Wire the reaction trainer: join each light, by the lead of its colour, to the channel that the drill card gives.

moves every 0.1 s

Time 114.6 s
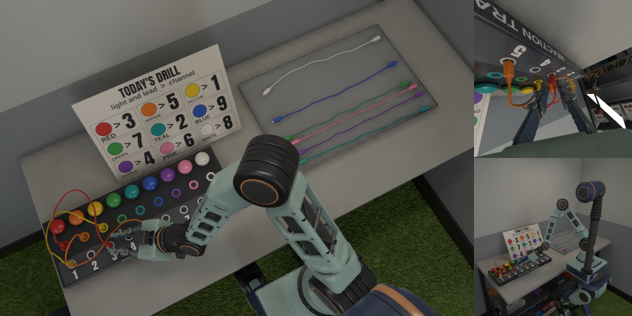C570 R419772287420560504495500400026e512651298

R522473518500505496500
R521474529499508494500
R522477538498510491500
R523478542498511491500
R524480544498512491500
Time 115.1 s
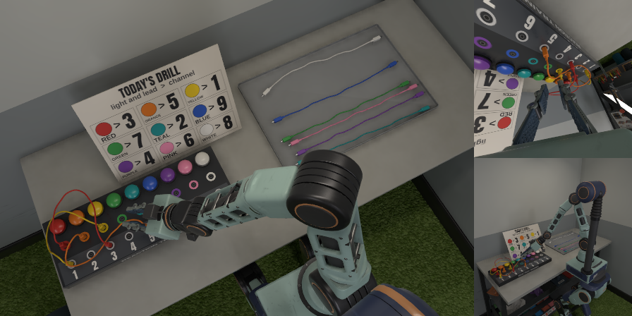C570 R431759304430570514480499402026e532638286

R524479546498513490500
R524479546497513490500
R524479546496513491500
R525482543496513491500
R526486537496513490500
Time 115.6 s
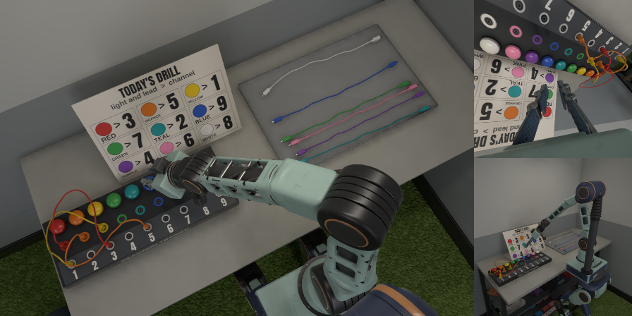C570 R444748329449582524456499410026e541635280

R527492530495513490500
R529501521494514491500
R529508512494515491500
R530512506493515490500
R531514504492515491500
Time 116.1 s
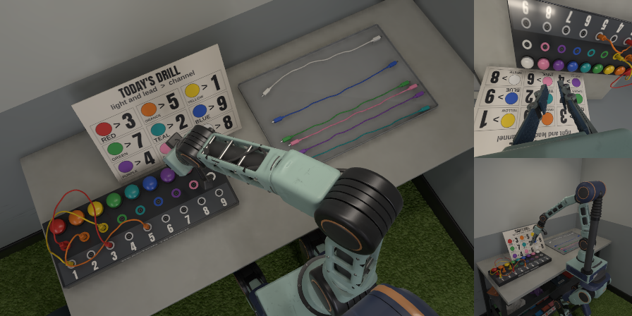C570 R460748339471593525434500425026e540635279

R531514504491515492500
R530514503491514492500
R531514503491515492500
R531514503490515493500
R530514504490514494500
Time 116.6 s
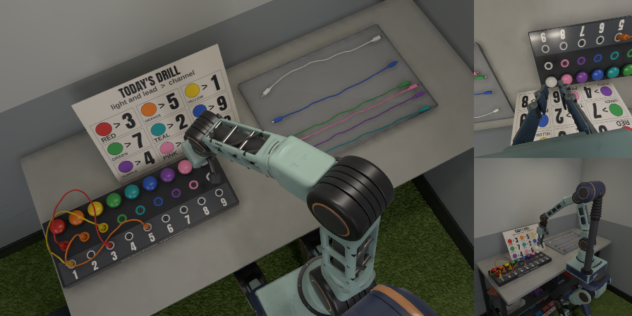C570 R477756341491599513415500447026e538636285

R530515504489514494500
R530514503489515495500
R531514502489515496500
R532514503489515496500
R530513504489514497500
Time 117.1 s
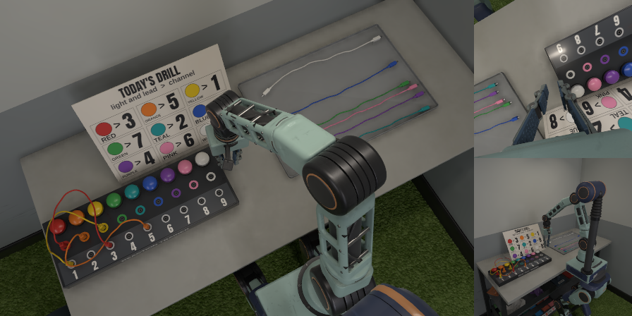C570 R494764343502600493404500473026e537640294

R529513503488514497500
R531514503488515498500
R531514504488515499500
R530511503488515500500
R529509505489515500500
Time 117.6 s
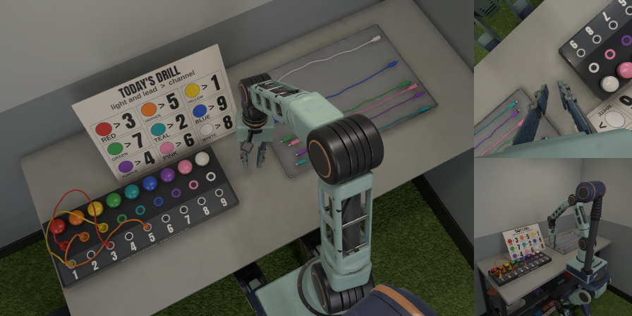C570 R511771345499595470400500501026e541646307

R528506505490515501500
R527504506490515501500
R527502507490516502500
R527502507490516503500
R527502507490516503500
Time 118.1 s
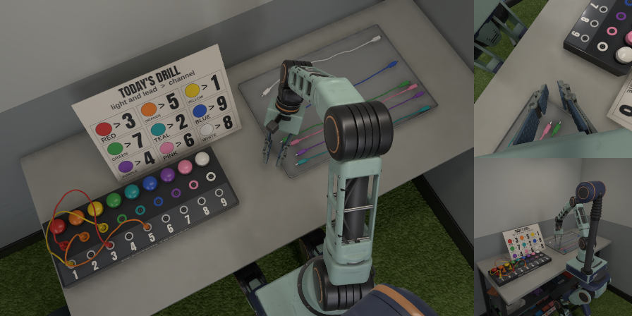C570 R526772349485588454405500531026e549652317

R527502507491516504500
R527501506491515505500
R527501506491515505500
R527502507491516505500
R526502507492516506500
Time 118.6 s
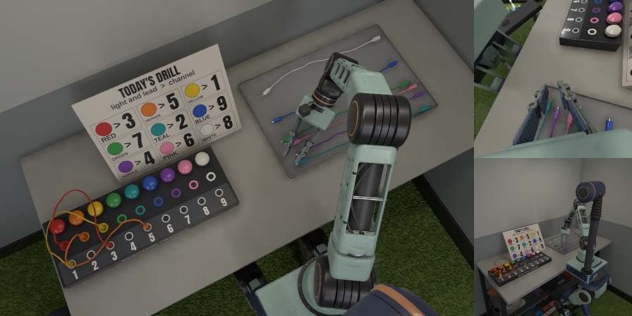C570 R540773353463576447419500558026e561660325

R527501507492516507500
R527501508493516508500
R526502508494516508500
R526502507494516508500
R525502507494515508500
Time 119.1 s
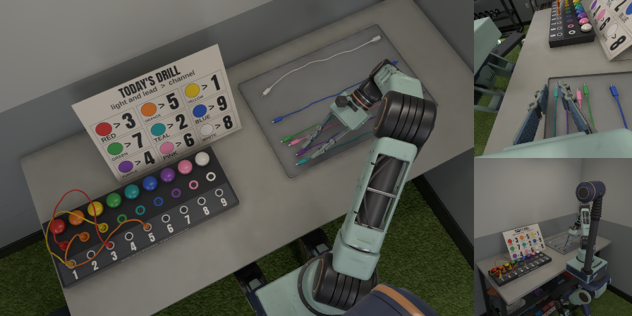C570 R555774357437562453440500580026e577670330

R525503507495515508500
R520507505496513507500
R513511503497510506500
R506513502498507504500
R501512500
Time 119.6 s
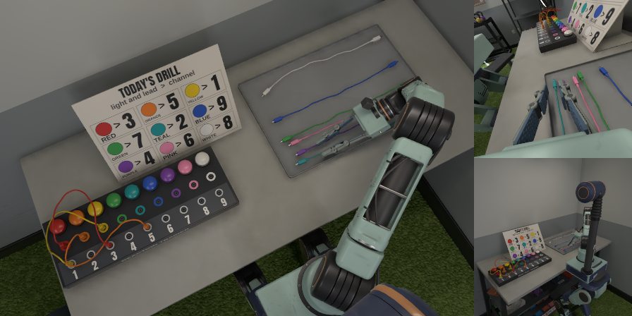C570 R564778360421550464459500591026e590680332

R499508499500501500500
hold
hold
hold
R493503497500500500494
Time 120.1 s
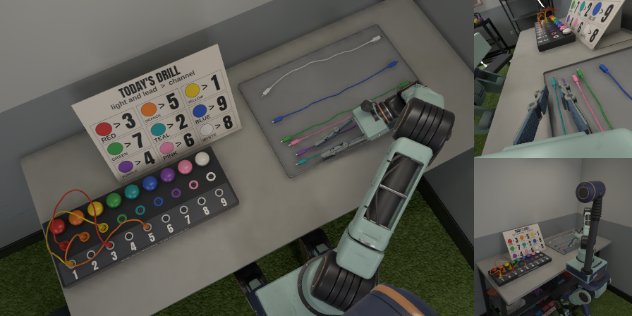C570 R563780360421550465459500591026e590681332

R486508493500499500500
R479512491
R475514489500499500500
R480514491500499500500
R489512495
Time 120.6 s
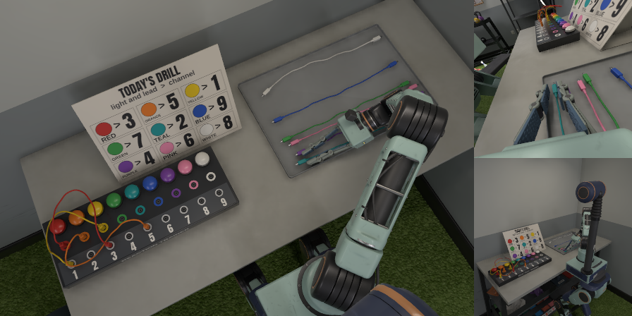C570 R553786355422550463458500591020e587680333

R496510498
R498507499
hold
hold
R500500500500500500480
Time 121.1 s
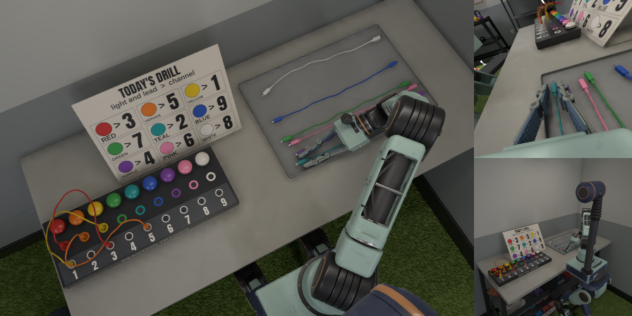C570 R552789354422550463458500591020e587682334

hold
hold
hold
hold
hold
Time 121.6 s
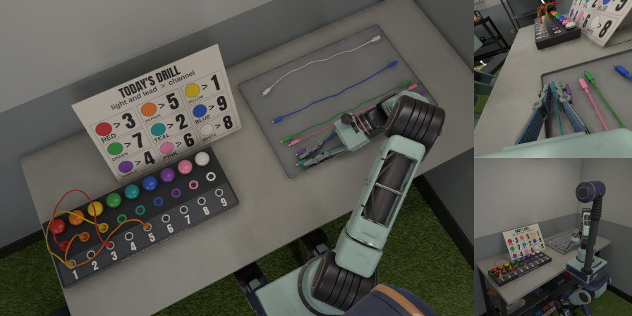C570 R552789354422550463458500591011e587682334

hold
hold
R500496500
R499492499500500499500
R496488497501500497500
R491485494502500495500
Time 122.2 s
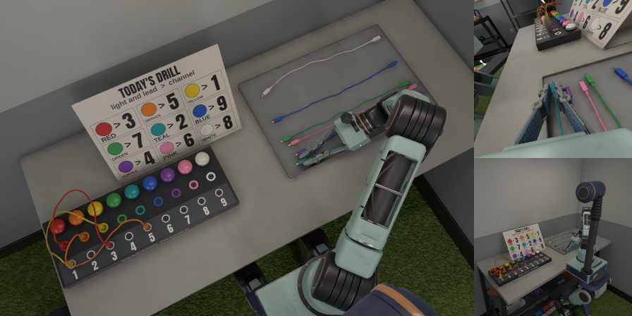C570 R551786354423552464458500591011e585678333

R483484488504500492500
R476486483505500488500
R471488481506500485500
R469490479507501483500
R468490478507501483500
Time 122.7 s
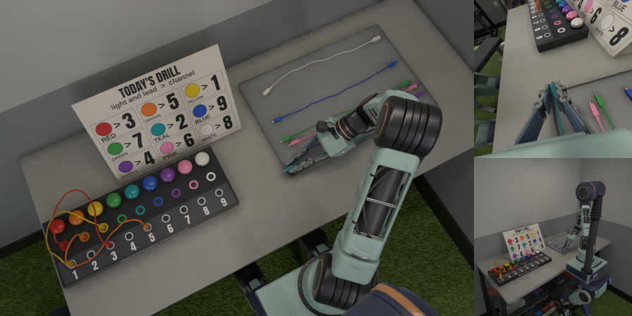C570 R538779344437572472459500591011e569655318

R469489479506501484500
R467486481506501485500
R464483483505501487500
R461479488504501489500
R458476492503501491500
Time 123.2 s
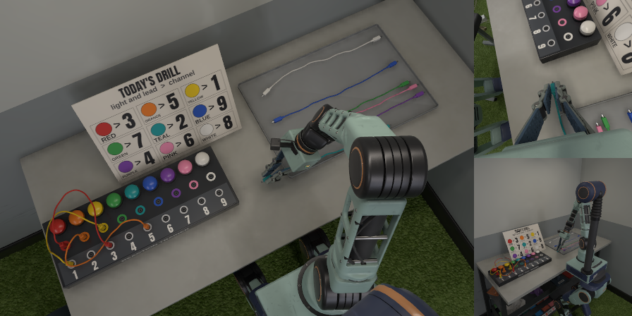C570 R519771334459590483461500592011e552638294

R457473494503501493500
R455471495503501494500
R455471494502501494500
R455472495502502493500
R455472495502502493500
